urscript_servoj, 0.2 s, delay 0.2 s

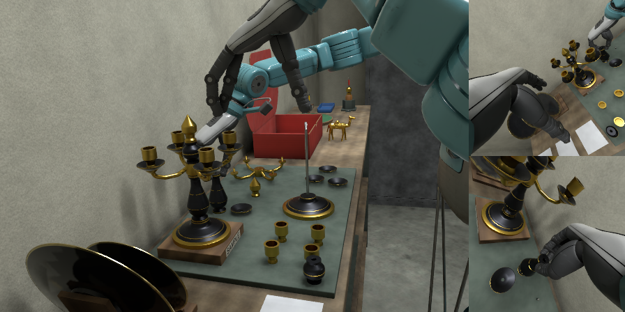R joints 82 7 -88 60 66 -48 20, 613 33 108, 0 0 -100, 77 63 0, 18, tips 16 30 124, 21 63 125, 4 62 126. L joints 61 67 -27 135 69 -100 52, 417 298 312, 0 0 -100, -100 0 0, 96, tips 15 12 123, 21 -106 124, 4 -106 125. Torso joints 318. Camera 268 810 408, 34 -89 -30, -94 -33 -8
servoj([1.4392, 0.1262, -1.5362, 1.0552, 1.1473, -0.8334, 0.3434]) # right
rq_move(208) # right
set_thumb([0.016, 0.030, 0.124]) # right
set_index([0.021, 0.063, 0.125]) # right
set_middle([0.004, 0.062, 0.126]) # right
servoj([1.0669, 1.1724, -0.4684, 2.3543, 1.2026, -1.7401, 0.9038]) # left
rq_move(0) # left
set_thumb([0.015, 0.012, 0.123]) # left
set_index([0.021, -0.106, 0.124]) # left
set_middle([0.004, -0.106, 0.125]) # left
set_torso([0.318])

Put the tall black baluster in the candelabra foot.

servoj([1.4990, 0.1813, -1.5545, 1.1789, 1.1676, -0.8729, 0.4030]) # right
rq_move(248) # right
set_thumb([0.017, 0.048, 0.119]) # right
set_index([0.020, 0.053, 0.122]) # right
set_middle([0.005, 0.055, 0.123]) # right
servoj([1.0628, 1.1736, -0.4690, 2.3571, 1.2003, -1.7377, 0.9057]) # left
set_torso([0.319])
